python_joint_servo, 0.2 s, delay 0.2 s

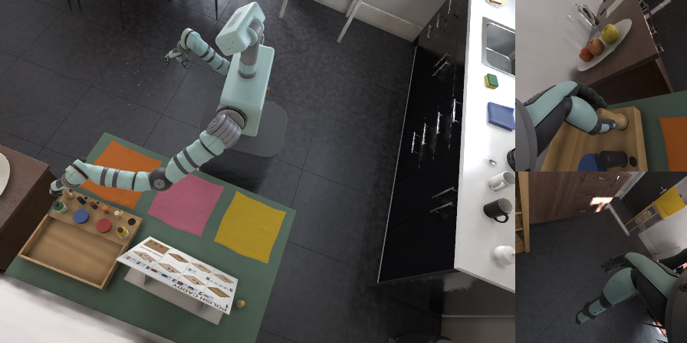R joints 10 13 2 132 65 -139 63, 379 -252 921, -16 0 -99, 99 0 -16, 81, tips 13 -10 103, 18 89 104, 3 90 105. L joints 41 44 -9 56 47 -69 43, 615 504 893, 2 3 -100, -90 -43 -3, 26, tips 13 -20 105, 17 -57 106, 3 -58 105. Torso joints 297. Base. Camera -2 858 2214, -9 -44 -89, -97 -18 19
right.servo_j([0.168, 0.226, 0.035, 2.297, 1.134, -2.422, 1.092])
right.gripper.move(0.081)
right.move_thumb(0.013, -0.010, 0.103)
right.move_index(0.018, 0.089, 0.104)
right.move_middle(0.003, 0.090, 0.105)
left.servo_j([0.709, 0.769, -0.152, 0.986, 0.824, -1.205, 0.747])
left.gripper.move(0.026)
left.move_thumb(0.013, -0.020, 0.105)
left.move_index(0.017, -0.057, 0.106)
left.move_middle(0.003, -0.058, 0.105)
torso.move(0.297)
base.move(0.000, 0.000, 0.000)

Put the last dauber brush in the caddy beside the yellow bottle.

left.servo_j([0.711, 0.775, -0.146, 1.003, 0.834, -1.229, 0.756])
left.gripper.move(0.034)
left.move_thumb(0.013, -0.014, 0.105)
left.move_index(0.017, -0.064, 0.106)
left.move_middle(0.003, -0.064, 0.105)
